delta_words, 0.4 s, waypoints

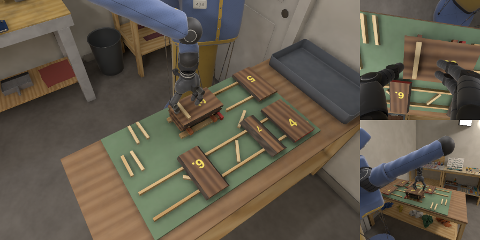R 35 869 737, 0 100 0, 80 1 60, 78, tips 0 -51 177, 15 50 178, -15 49 178. Base. Camera 1032, 1 80 60, 100 -1 0

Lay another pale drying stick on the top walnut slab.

R right 148 up 2 away 19 ccw 18 open 47t500476500i500523500m500524500 B500500500
